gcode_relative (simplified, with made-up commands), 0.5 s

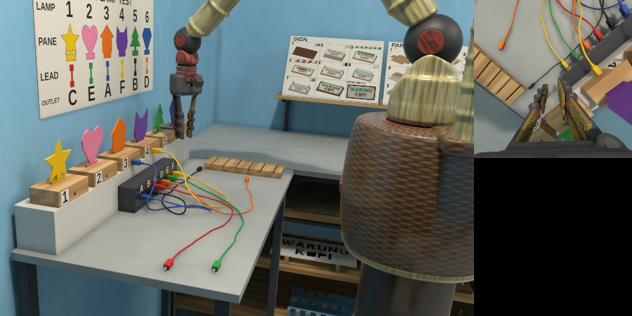R 701 -144 157, 1 0 -100, 65 76 0, 22. Base. Camera 206 1171 471, 23 -94 -27, -97 -25 6

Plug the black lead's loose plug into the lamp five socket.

G91 G1 X-10.4 Y-42.7 Z-26.1 A0.1 B-0.1 C-21.1 S22.0
